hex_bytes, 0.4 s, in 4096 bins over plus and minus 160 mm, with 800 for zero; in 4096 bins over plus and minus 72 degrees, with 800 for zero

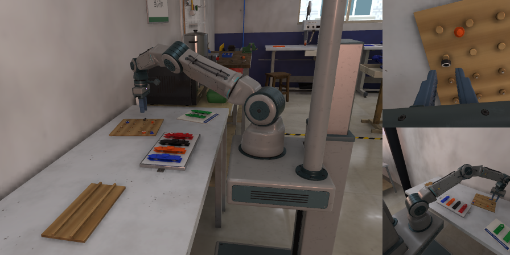R -258 427 1394, 0 100 0, -21 0 -98, 26. Base. Camera 499, -1 36 93, 100 3 0

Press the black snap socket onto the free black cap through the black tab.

7F77FA91D8007FF807C27800800800
